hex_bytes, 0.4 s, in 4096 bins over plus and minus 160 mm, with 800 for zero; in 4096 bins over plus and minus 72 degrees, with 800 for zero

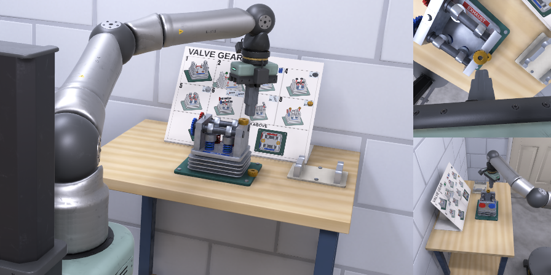R 137 370 1452, 0 100 0, 89 0 45, 0. Camera 545, 2 29 96, 100 -8 0

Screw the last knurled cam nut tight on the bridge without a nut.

77987C86488B8C25539FB
